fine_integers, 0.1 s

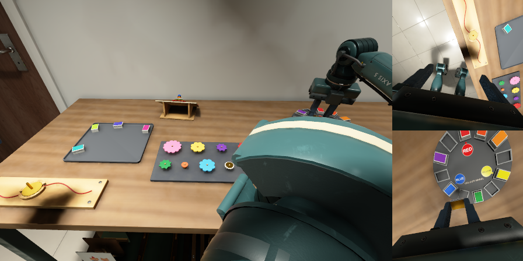R 47 -714 83, 5 -15 -99, -97 -25 -1, 31. L 462 4 225, 0 0 -100, 0 -100 0, 110. Base. Head -54 37. Camera 80 -70 397, 47 -65 -60, -81 -59 0
4684,-71370,8268,24141,-18622,2042,3123,46191,416,22460,31414,9,2,11000,0,0,0,-9412,6443

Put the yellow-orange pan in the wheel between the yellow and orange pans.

924,-75207,8367,24220,-18406,2175,2797,46204,420,22482,31413,13,5,11000,9,20,-1,-9409,6444
